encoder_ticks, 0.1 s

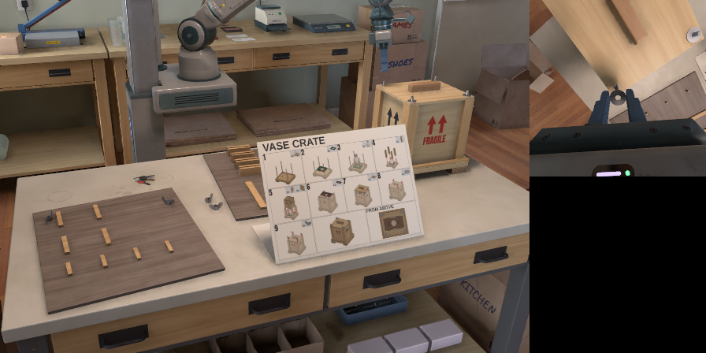R joints 38 47 -6 60 6 65 -14, 575 -448 325, 13 -9 -99, -50 -87 1, 25. Torso joints 606. Base. Camera -382 -1979 776, 30 85 -44, 94 -33 1
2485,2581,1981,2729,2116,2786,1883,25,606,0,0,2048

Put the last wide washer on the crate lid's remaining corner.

2484,2581,1981,2729,2116,2786,1884,17,606,0,0,2048
